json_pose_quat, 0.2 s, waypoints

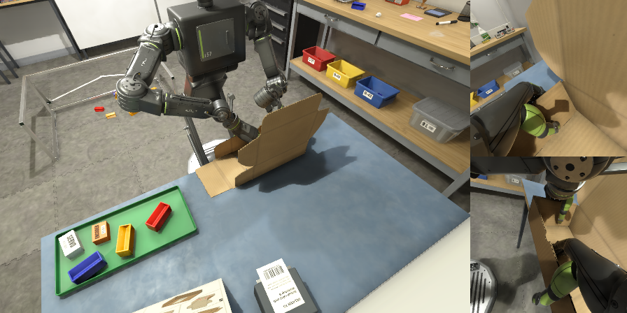R 419 -38 24, -19 6 -98, 62 78 -8, 96, tips 15 -8 122, 21 106 124, 4 107 125, -12 107 122, -28 104 102. L 514 129 40, 34 -5 -94, -32 -94 -7, 54, tips 17 -20 125, 21 -86 127, 4 -92 125, -12 -93 122, -27 -94 107. Base. Camera 1061 -405 760, -61 29 -74, 47 88 -4
{"right": {"position": [0.419, -0.038, 0.024], "rotation": [0.100, -0.332, -0.938, 0.006], "gripper": 0.096, "thumb": [0.015, -0.008, 0.122], "index": [0.021, 0.106, 0.124], "middle": [0.004, 0.107, 0.125], "ring": [-0.012, 0.107, 0.122], "little": [-0.028, 0.104, 0.102]}, "left": {"position": [0.514, 0.129, 0.040], "rotation": [0.005, -0.971, 0.167, -0.173], "gripper": 0.054, "thumb": [0.017, -0.020, 0.125], "index": [0.021, -0.086, 0.127], "middle": [0.004, -0.092, 0.125], "ring": [-0.012, -0.093, 0.122], "little": [-0.027, -0.094, 0.107]}, "base": [0.000, 0.000, 0.000]}

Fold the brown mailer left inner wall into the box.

{"right": {"position": [0.414, -0.042, 0.012], "rotation": [0.110, -0.336, -0.935, 0.024], "gripper": 0.095, "thumb": [0.016, -0.008, 0.123], "middle": [0.001, 0.104, 0.127]}, "left": {"position": [0.507, 0.130, 0.036], "rotation": [0.034, -0.984, 0.089, -0.151], "gripper": 0.031, "thumb": [0.017, -0.036, 0.120], "index": [0.021, -0.072, 0.124], "middle": [0.004, -0.078, 0.124], "ring": [-0.012, -0.084, 0.122], "little": [-0.027, -0.087, 0.109]}}
